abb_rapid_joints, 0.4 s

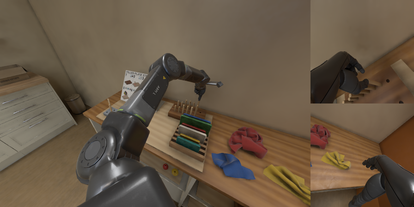R joints 111 49 -92 108 -106 79 -119, 502 -191 312, 0 0 -100, 100 0 0, 96, tips 15 -12 123, 21 106 124, 4 106 125, -13 107 122, -28 104 102. L joints -66 145 25 53 113 -35 44, 657 470 176, 0 0 -100, -87 -50 0, 8, tips 15 -32 124, 15 -65 126, 7 -44 74, -10 -40 66, -21 -39 60. Torso joints 324. Base. Head 60 36. Camera 45 74 611, 40 70 -59, 86 -51 -2
T_ROB_R: MoveAbsJ [110.9,48.7,-92.4,108.3,-105.7,79.3,-118.6], vmax, fine, tool0;
T_ROB_R: g_MoveTo 96.0;
T_ROB_R: Set_thumb [14.9,-12.0,123.1];
T_ROB_R: Set_index [21.1,105.6,124.2];
T_ROB_R: Set_middle [3.9,106.3,125.3];
T_ROB_R: Set_ring [-12.5,106.7,121.6];
T_ROB_R: Set_little [-28.1,104.4,102.2];
T_ROB_L: MoveAbsJ [-65.6,145.4,25.3,53.4,112.5,-35.4,44.1], vmax, fine, tool0;
T_ROB_L: g_MoveTo 7.6;
T_ROB_L: Set_thumb [15.0,-31.6,123.6];
T_ROB_L: Set_index [15.1,-64.8,125.9];
T_ROB_L: Set_middle [6.7,-43.8,74.4];
T_ROB_L: Set_ring [-10.1,-40.2,65.9];
T_ROB_L: Set_little [-21.2,-38.7,59.8];
Set_torso [324.0];
Set_base [0.0,0.0,0.0];
Set_head [59.6,35.8];

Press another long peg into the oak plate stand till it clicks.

T_ROB_R: MoveAbsJ [111.0,48.9,-92.3,108.8,-105.8,79.3,-118.4], vmax, fine, tool0;
T_ROB_L: MoveAbsJ [-53.0,137.3,18.9,69.6,101.3,-34.3,53.4], vmax, fine, tool0;
T_ROB_L: g_MoveTo 12.5;
T_ROB_L: Set_thumb [15.0,-28.0,125.1];
T_ROB_L: Set_index [15.0,-64.6,125.8];
T_ROB_L: Set_middle [6.6,-43.8,74.1];
T_ROB_L: Set_ring [-10.2,-40.6,65.0];
T_ROB_L: Set_little [-20.9,-38.6,59.8];
Set_torso [324.9];
Set_base [-0.1,0.2,0.0];
